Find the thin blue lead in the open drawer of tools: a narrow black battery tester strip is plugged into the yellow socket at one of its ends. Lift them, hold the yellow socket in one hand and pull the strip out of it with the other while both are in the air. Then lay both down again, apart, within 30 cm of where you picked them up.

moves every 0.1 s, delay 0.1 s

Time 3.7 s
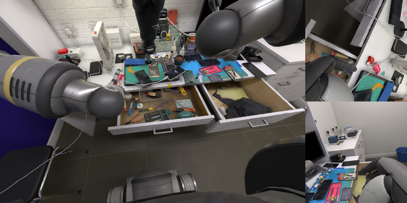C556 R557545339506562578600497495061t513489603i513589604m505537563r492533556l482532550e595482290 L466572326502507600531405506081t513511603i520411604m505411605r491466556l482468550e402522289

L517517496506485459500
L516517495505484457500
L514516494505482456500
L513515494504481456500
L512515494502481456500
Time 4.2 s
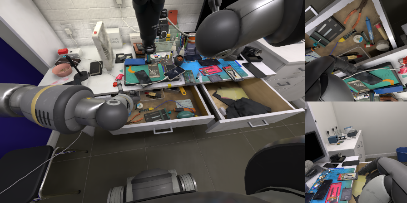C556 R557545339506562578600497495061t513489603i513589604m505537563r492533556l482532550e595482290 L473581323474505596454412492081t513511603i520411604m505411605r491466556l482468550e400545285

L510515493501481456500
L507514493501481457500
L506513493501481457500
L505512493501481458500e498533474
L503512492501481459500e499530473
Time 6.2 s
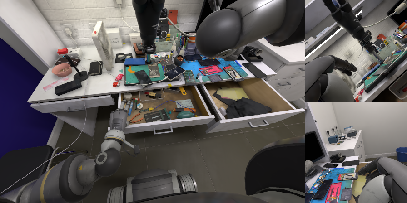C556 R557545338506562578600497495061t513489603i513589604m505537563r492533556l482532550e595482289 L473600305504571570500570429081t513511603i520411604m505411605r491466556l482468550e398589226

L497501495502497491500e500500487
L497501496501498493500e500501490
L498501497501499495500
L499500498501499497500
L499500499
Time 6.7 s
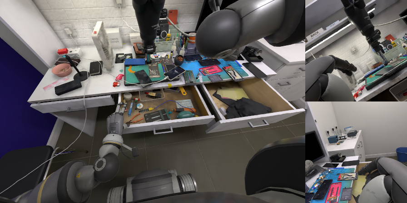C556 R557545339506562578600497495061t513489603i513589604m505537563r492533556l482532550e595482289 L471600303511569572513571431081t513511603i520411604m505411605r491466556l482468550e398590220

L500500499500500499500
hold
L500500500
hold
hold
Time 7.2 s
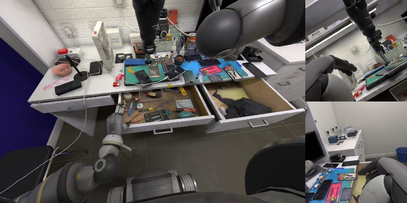C556 R557545339506562578600497495061t513489603i513589604m505537563r492533556l482532550e595482289 L471600303512568572514571431081t513511603i520411604m505411605r491466556l482468550e398590220

R501501500501501501500
R504502500502502504500
R507504500502504506500e506502496
R509505500503506509500e505502495
R510507500505508511500e507503495
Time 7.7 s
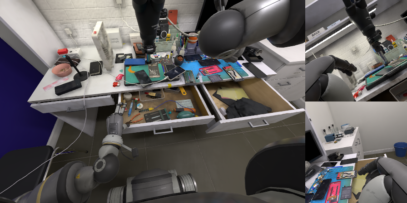C556 R559546338505559580599506489061t513489603i513589604m505537563r492533556l482532550e597482288 L471600303512568572514571431081t513511603i520411604m505411605r491466556l482468550e398590219

R513509500506510513500e511505494
R516511499506512516500e514506491
R518513498507515518500e515507490
R519515496508517520500e518509488
R520518495509519522500e519511487
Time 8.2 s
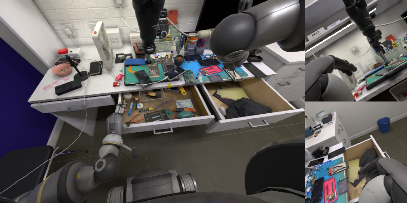C556 R567551338509551585589534471061t513489603i513589604m505537563r492533556l482532550e603485285 L471600303512568572514571431081t513511603i520411604m505411605r491466556l482468550e398589220

R520520494510521524500e519512486
R520523492510524526500e519514485
R519526490510526527500e520517484
R517528488509528528500e520519483
R514530485509531529500e521521482
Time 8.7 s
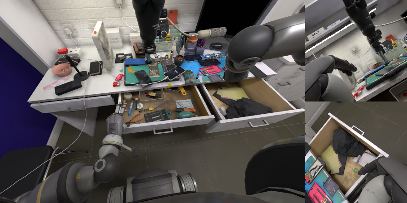C556 R579565333527542586538578450061t513489603i513589604m505537563r492533556l482532550e616494275 L471600303512568572514571431081t513511603i520411604m505411605r491466556l482468550e398589220

R511533483508533530500e519523482
R507536482507535531500e517524482
R502537480505537531500e517526482
R496537479503538532500e515530481
R491536479502539532500e514531481
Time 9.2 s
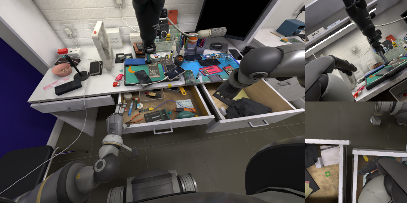C556 R582584322551557565457582462061t513489603i513589604m505537563r492533556l482532550e625508265 L471600303512568572514571431081t513511603i520411604m505411605r491466556l482468550e398589219

R486535480501540531500e514535482
R482532482500539529500e511538482
R479529484499538527500e509543481
R478524489500537524500e506549480
R477520494501536521500e501554481
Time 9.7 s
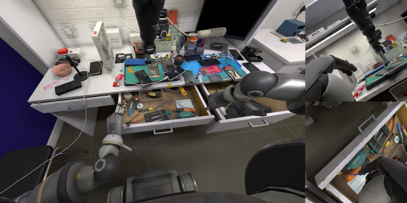C556 R572602312548583527412546514061t513489603i513589604m505537563r492533556l482532550e630530254 L471600303512568572514571431081t513511603i520411604m505411605r491466556l482468550e398590220

R474517499502533518500e496557485
R470513503503530517500e490556490
R468511504502529518500e486554491
R465507506502527519500e482551494
R463503507502525518500e479548497
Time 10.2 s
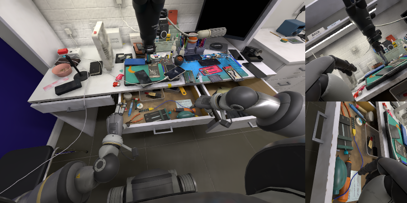C556 R558609313529595509422518560061t513489603i513589604m505537563r492533556l482532550e627554249 L471600303512568572514571431081t513511603i520411604m505411605r491466556l482468550e398590220

R462500507501524518500e476544500
R462498508500522518500e475540502
R462495508500519518500e474536504
R464492508501517517500e474532505
R467490507501516516500e475527505
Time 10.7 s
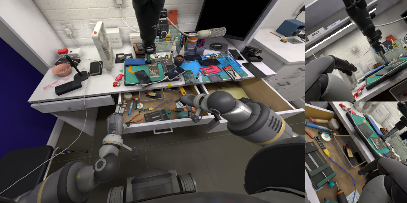C556 R534607317496600505453494588061t513489603i513589604m505537563r492533556l482532550e611581250 L471600303512568572514571431081t513511603i520411604m505411605r491466556l482468550e398590220

R470490506500514515500e476523506
R473489505500511513500e478519506
R476490505500509512500e480516505
R480491504500508510500e483513504
R485492503500506508500e486510504
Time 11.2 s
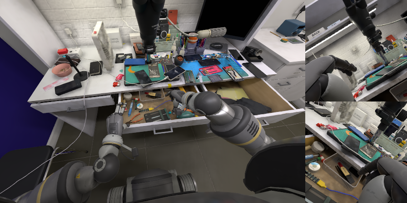C556 R520602320475596507473486595061t513489603i513589604m505537563r492533556l482532550e601589253 L471600303512568572514571431081t513511603i520411604m505411605r491466556l482468550e398590220

R489494502500504506500e490506503
R494497501500503503500e494503502
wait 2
R500500500
hold
Rt500501500 Lt500499500i500503501m500501500
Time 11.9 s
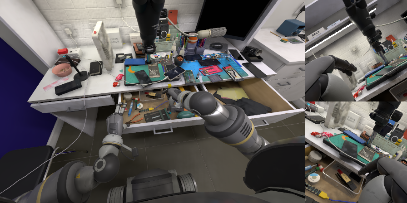C556 R516600321469595509480484597061t513489603i513589604m505537563r492533556l482532550e597593254 L471600303512568572514571431081t513511603i520411604m505411605r491466556l482468550e398590220

R497500501t500504501i500497501 Lt500496501i500507501m500504500
R494501501t500507501i500493501 Lt500493501i500510501m500507500
R491502501t500509501i500490501 Lt500491501i500510500m500510500
R489502502t500510500i500490500 Lt500490500i500510500m500511500
R487504502t500511500i500490500 Lt500489500i500510500m500511500
R486506502499500501500t500511500i500490500 Lt500489500i500510500m500511500
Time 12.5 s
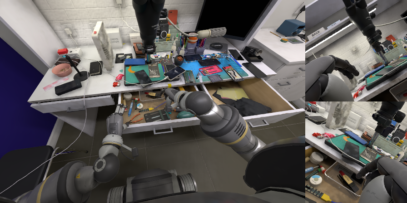C556 R513600322469595509480484597045t513500605i513578605m505537563r492533556l482532550e593595256 L471600303512568572514571431064t513500605i520425605m505422605r491466556l482468550e398590220

R485509502t500511500i500489500 Lt500489500i500511500m500511500
R485512503500500500500t500511500i500489500 Lt500489500i500511500m500511500
R486516502t500501500i500498500 Lt500489500i500505500m500510500
R486518502t501509499i501490499m500500498r500501499l500501499 Lt500495500i500504500m500505500
R488521502t500499500i500498500m501500500r500501500l500501500 Lt500497500m500504500
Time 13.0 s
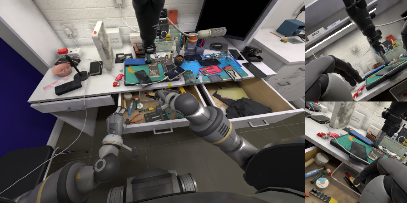C556 R505606323468595509480485597023t513515605i513563605m505537563r492533556l482532550e586599257 L471600303512568572514571431031t513483605i520441606m505439605r491466556l482468550e398590220

R490522502t500502500i500497500m500500501 Li500503500m500501500
R492522501t499501500i499499500m500500501l500500501 Lt500493499i500504499m500504499r500500499l500500499
R493521501t500514497i501488497m500500498r500500498l500500499 Lt500499500i500500499m500501500r500500499l500499500
R494520501t500501500i499500500m499500500r500499500l500499500 Lt500499500i500499500r501500500
R495518500t500499501m500500501 Lm500499500r500500501l500500501
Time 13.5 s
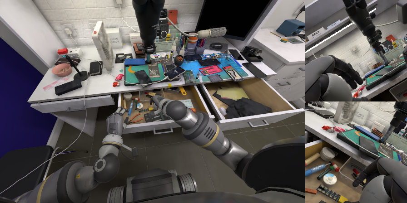C556 R500618324468595509480485597013t513520604i513556604m505537562r492534555l482533550e581602253 L471600303512568572514571431021t513478604i520445605m505444605r492466555l482467549e398590220

R497516500m500500501r500500501 Lt500501500m500499500
R498515500
R498512500i500501500
R498510500
R499506500 Lr500500499
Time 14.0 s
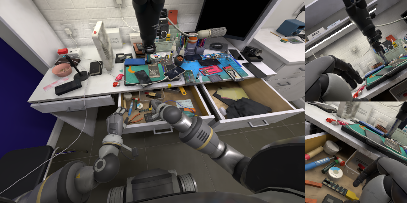C556 R498626324468594509480484597016t513519605i512559605m505537562r492534556l482532550e579603250 L471600303512568572514571431024t513479604i520443605m505442605r492466556l482467550e398590220

R500503500
hold
hold
R499500506499500498500e499498510
R499501512497500495500
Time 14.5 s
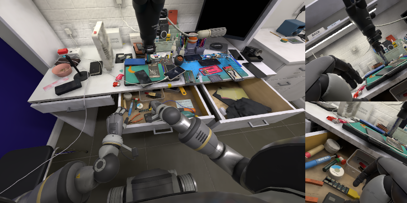C556 R497628325469595508480485597016t513519605i513560605m505537562r492534556l482532550e579603252 L471600303512568572514571431024t513479604i520443605m505442605r492466555l482467550e398590220

R499503516496500492500
R498506518496501490500
R497511519496501488500
R497517517496501488500
R498520511497500491500
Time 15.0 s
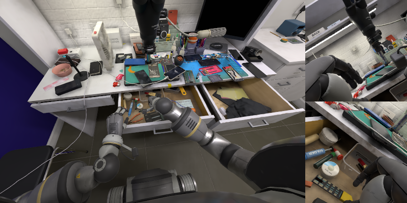C556 R497632333485599502479495598016t513519605i513560605m505537562r492534556l482532550e572603261 L471600303512568572514571431024t513479604i520443605m505442605r492466555l482467550e398590220

R499521506498500494500
R500518502 L500500500
R500513501
R500508500
hold
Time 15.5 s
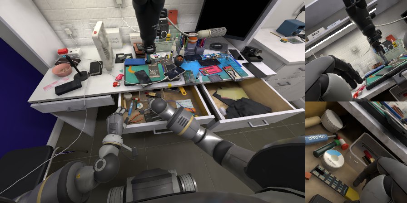C556 R497641336493600499479499598016t513520605i513560605m505537562r492534556l482532550e568603264 L471600303512568572514571431024t513479604i520443605m505442605r492466555l482467550e398590220

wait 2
Rt500504499i500497500
Rt500506500i500496500
Ri500496500
Rt500504500i500496500
Rt500505500i500496500
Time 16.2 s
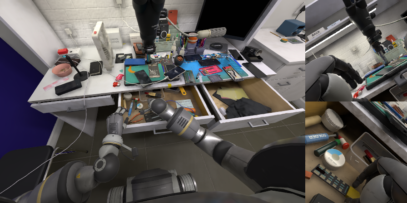C556 R497641335493600499479499598010t513524605i513556605m505536562r492534556l482532550e567603264 L471600303512568572514571431024t513479604i520443605m505442605r492466555l482467550e398590220

Rt500505500i500496500
Rt500501500i500499500
Rt500508497i501493498m500500499r500500499
Rt501514495i502487496m500500497r500500497l501500498
Rt502518493i503483494
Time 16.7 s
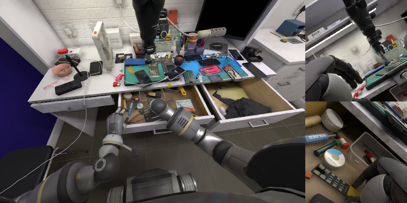C556 R497641335493600499479499598006t513527605i513553605m505536562r492534555l482532550e567603264 L471600303512568572514571431024t513479604i520443605m505442605r492466555l482467550e398590220

R500497500m500500497 L504500501501500501500
R501490499t501517494i503482494m500500497r500500498l501500498 L510499502503500502500
R503480498i503482493r500500498 L518498503506500503500
R505471497499500500500m500500497r500500498l501500498e508496507 L525498505508501504500
R509465497495500501500 L531498507509502506500
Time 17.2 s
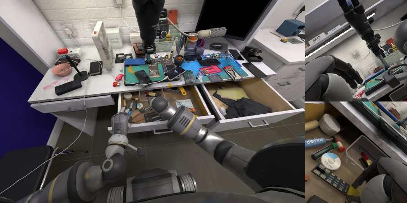C556 R498635335493600499480499598004t513528604i513553605m505537557r492534551l483532547e568603264 L477600304510564576512575435024t513479604i520443605m505442605r492466555l482467550e402593220

R515462497489501503500t502517494m500500498r500500498l500500498 L535498509511502506500e530519514
R520462497485502504500m500500498r500500498 L538499511512502507500e532517517
R524463497483502505500 L539500513512502507500e533515519
R526465497483501505500 L536501516512502507500e530512521
R527469497484501504500m500501499r500501499l500501499 L532503519511502506500e526508522
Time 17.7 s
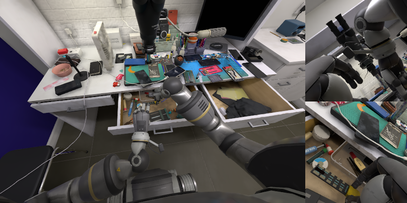C556 R509613332485595474481523595004t513528604i513553605m506537554r492533549l482532545e575597272 L498599311505546589498589454024t513479604i520443605m505442605r492466555l482467550e422604230

R524475498486501503500 L524505521510502505500
R520480498489501503500 L515506520508502505500
R513488498493501502500 L507507519506501503500
R506495500t503517494r499501499l500501499 L503507520
L501506518
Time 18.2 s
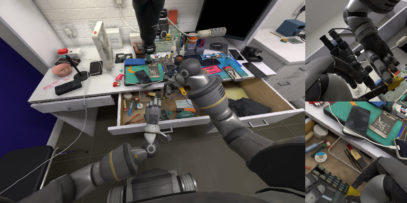C556 R517604330480589459481538591005t513528604i513553605m506538553r492534548l482534544e578594275 L506601321504534594491594467024t513479604i520443605m505442605r492466555l482467550e428605238

L500505515
L500504510
Rr500501499l500501500 L500502505
hold
hold
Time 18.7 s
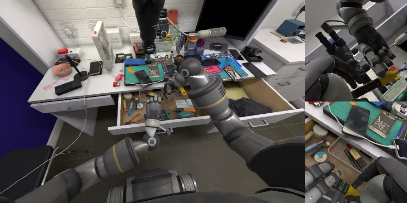C556 R517604330480589459481538591005t514528604i513552605m506538553r491536547l482535543e578594276 L506603327504534594491594467024t513479604i520443605m505442605r492466555l482467550e431605242

hold
Lt500497500i500504500m500503500
Lt500495500i500505500m500505500
Li500505500
Lt500496500i500505500m500505500
Lt500496500i500505500m500505500
Lt500496500i500506500m500505500
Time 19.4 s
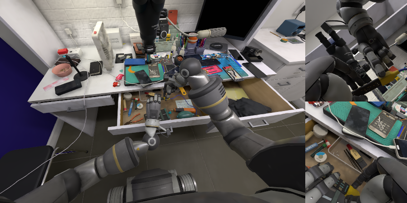C556 R517604330480589459481538591005t514528604i513552605m506538553r491536547l482535543e578594276 L506603327504534594491594467014t513474604i520449606m505448605r492466555l482467550e431605242

Lt500496500i500506500m500505500
Lt500496500i500506500m500505500
Lt500496500m500505500
Lt500496500m500504500
Lt500494498i499505498m500502498l500500499
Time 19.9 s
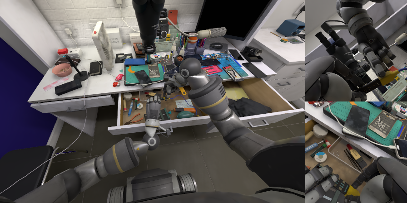C556 R517604330480589459481538591005t514528604i513552605m506538553r491536547l482535543e578594276 L506603327504534594491594467001t513469605i520456606m505456606r492466555l482467550e431605242

Lt501487495i498507497m499504497r500500498l501500498
Lt502482492i497509496m499507495
Lr500500497l501500498
Lt502483493i497510496m500508496l501500498
Lr500500498
Lr500500498l500500498
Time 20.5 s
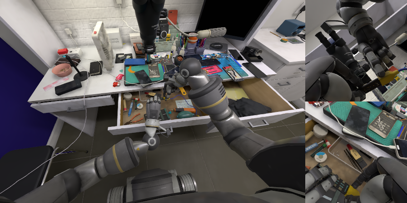C556 R517604330480589459481538591005t514527604i513552605m506538553r491536547l482535543e578594276 L506603327504534594491594466000t513467604i519457606m505456605r492466552l483467547e431605242

hold
Lr500500498l500500498
Rt502525489i504476489 L499500500t503476488i497514494m498511494r500500498
Rt503529486i505473486 L498499499t504472485i496516492m498513492l500499498
Ri505472486 L496499499t504471485m497513493r500499498
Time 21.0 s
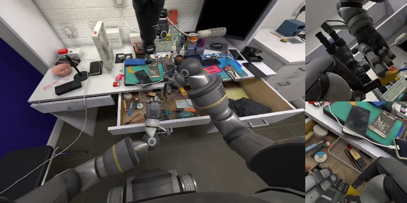C556 R517604330480589459481538591004t514528604i513552605m506538553r491536547l482535543e578594276 L506603327505534594491594466000t513467604i518458606m507457604r492467549l482467544e430605242

Rt503529486 L495500499i497516492
L495500500l500499499
L495499500
L494499499
L494499499i495515493m497513492r499499499
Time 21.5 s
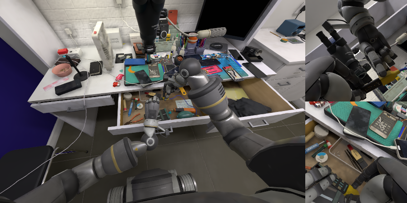C556 R517604330480589459481538591004t515528604i513552605m506538553r491536547l482535543e578594276 L504603327505534594491594466000t513467604i520458605m506457605r492466548l482465543e429604242

L494499499500500501500
L496500499
L495500499
L492499499
L488498499
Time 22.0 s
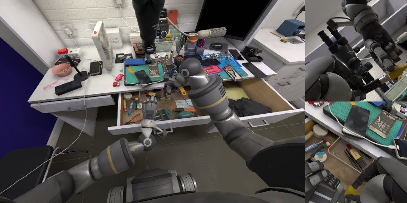C556 R517604330480589459481538591004t514528604i513552605m506538553r491536547l482535543e578594276 L501602326504534594491594466000t513467604i521458605m507457605r491465547l482465543e426604241

L484497498
L486498498e487495499
hold
hold
Lt505471484r500499500
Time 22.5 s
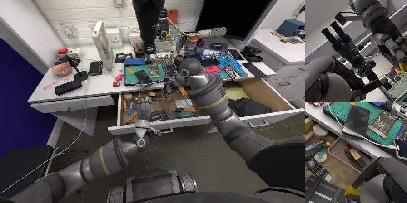C556 R517604330480589459481538591004t514528604i513552605m506538553r491536547l482535543e578594276 L495602326504534594491594466000t513467604i521458605m507457605r491465547l482465543e421602240

hold
R500502501501500500500t501526489i505475488 L499502501498499499500t504474487i495513494m497512493
R500505504502500500500t500523490i504477489 L499505503495499498500t504476489i495512495m498511494
R500509506504500500500t500522491i504478491 L499508505492499498500t504478490i496511495m497510494
R500512508506500501500t501521492i504480492 L498512507489498497500t504479491m499509495
R500515508507500501500t503520493 L497515508487497496500t504479491i496508497m503506497
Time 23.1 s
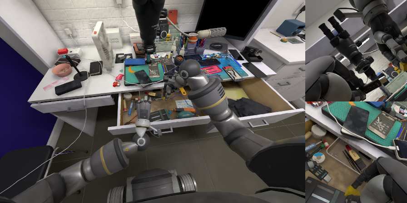C556 R517606332480590462481535592004t512528604i514552605m506538553r491536547l482535543e579594275 L495604327504540591493591460000t513468604i521459605m502458605r491464547l482465543e422602239

R500517509508500501500t504518493i499481492 L496517509485497495500m502505498
R500520510510500502500t509516494i493482491 L496519509483497494500t502480491i497510496m500505497
R500524509511500502500t512514495 L497520509482497494500e505501504
R500526508512500502500t513517494i500482492 L498521508482497495500e505501507
R500527507512500502500t508519493i502484494 L497521508483497495500t502481492i496508496e506501507
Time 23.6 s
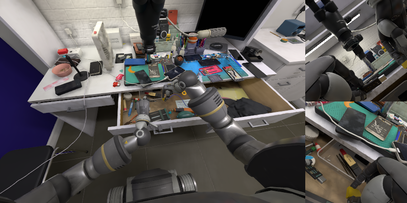C556 R517618338477595479480517597005t514527605i514551605m506538553r491536547l482535543e581598266 L493615332505567574505574433000t513468604i522459605m505458604r491464547l482465543e426604240

R500527506511500502500t501519493 L497521507483497495500e506500506
R500526505511500502500t498519493 L498520507483497494500e506499508
R500525504510500502500 L498521506483497494500
R500523503507500501500 L498521506483497495500
R500520503 L499522505486497496500
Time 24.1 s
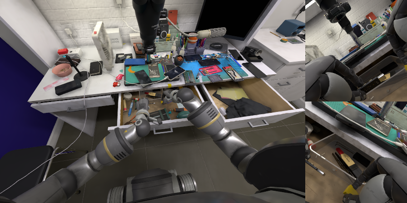C556 R517632341474597497480497598005t517527604i513552605m506538553r491536547l482535543e581601257 L492628334509586550516548414000t513468604i520458605m505457604r491464547l482465543e429604244

R499518502501500500500 L499524504491498497500
R500515501 L499523503
R500511500t499518494 L499519503498500500500
R500506500 L500513501e500500502
hold
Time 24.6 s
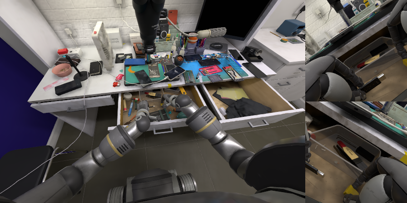C556 R517640342474597499480495598005t516527604i513552605m506538553r491536547l482535543e580602256 L492639336511591540519537409000t513468604i520458605m505457604r491464547l482465543e431604245

L499501500
L500500500
Rt498518493
hold
R500501500
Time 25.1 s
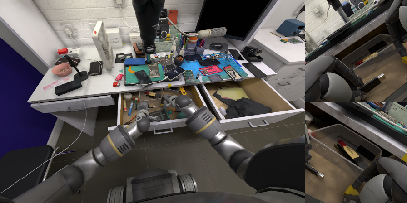C556 R517640342474597499480495598005t515527605i513552605m506538553r491536547l482535543e580602256 L492640336511591539519537409000t513468604i520457605m505457604r491464547l482465543e431604245

Lm500505498
hold
hold
hold
hold
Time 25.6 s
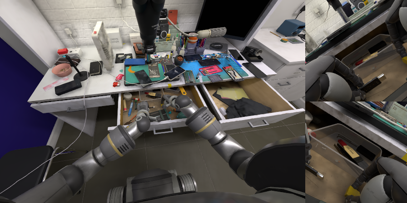C556 R517640342474597499480495598005t513527604i513552605m506538553r491536547l482535543e580602256 L492640336511591539519537409000t513468604i520457605m505457605r491464547l482465543e431604245

hold
Rt501510497i502490497 Lt501489496i498505498m500503498
Rt500501500i500499500 L500499500t500499500i500501500m500501500
Rt500499500i500501500 Lt500501500i500499500m500499500
hold
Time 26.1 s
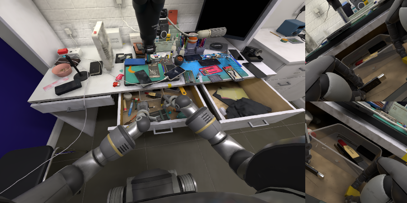C556 R517640342474597499480495598007t513526605i513553606m506538553r491536547l482535543e580602256 L492640336511591539519537409000t513469605i520456606m506456605r491464547l482465543e431604245

Rt500499500i500500499 Lt500500499i500499500m500499500
Ri500501500 Lt500501500i500499500m500499500
Rt500496500i500504500 Lt500504500i500496500m500495500
Rt500494499i500505500m500500502r500499503l501498502 Lt500506500i500492500m500493500r500500503l500500502
Rt500496500m500499506l500499502 Lt500504500i500493500r500501503l500501503
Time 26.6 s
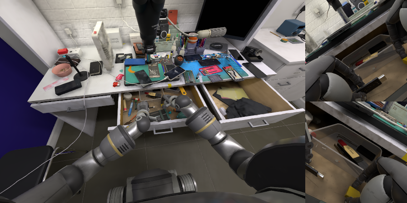C556 R517640342474597499480495598010t512524605i513555605m506538553r491536547l482535543e580602256 L492640336511591539519537409004t513471605i520455606m506454605r491464547l482465543e431604245

Rt500498500i500501500m500498506r500499506l500498505 Lt500501500r500502506l501502505
Rm500499506r500499504l500499503 Lr500501504
Rr500500503 Lm500499500r500500503l500500502
R500498500r500500502l501500501 Lt499499500r500500502l500500501
R500495500m500501501l501500501 L500499498l500500502
